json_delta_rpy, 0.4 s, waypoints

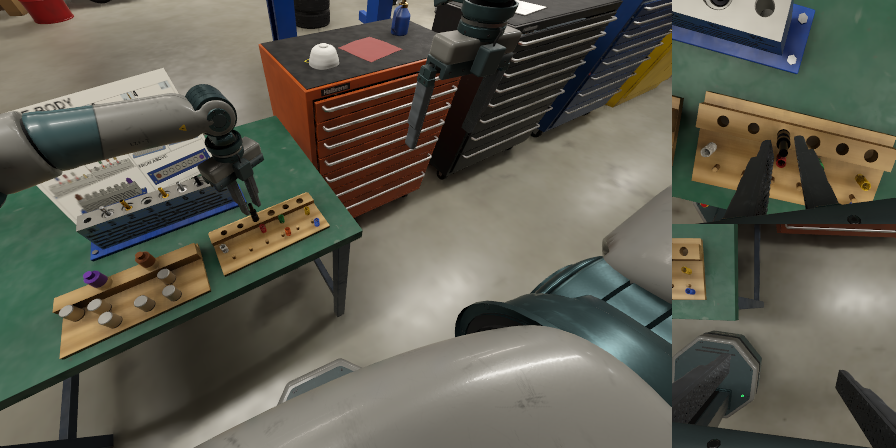R 454 -397 287, 0 0 -100, 0 -100 0, 128. L 606 10 82, 0 0 -100, 50 -87 0, 26. Base. Camera 123 -30 583, 55 -23 -80, -39 -92 0

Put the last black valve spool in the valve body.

{"left": {"position": {"x": -0.3, "y": 0.3, "z": 0.0}, "grip": 0.00}, "base": {"forward": 0.0, "left": -0.1, "turn_left": 0.0}}
